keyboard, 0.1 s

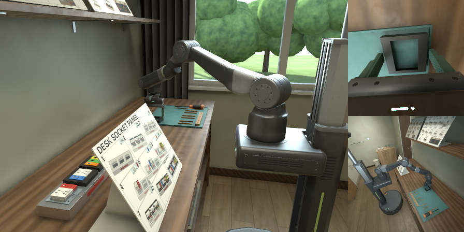R -120 513 1494, 0 100 0, -98 0 20, 95. Base. Camera 541, 0 32 95, 100 0 0

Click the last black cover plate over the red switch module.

> d1 s1 x40
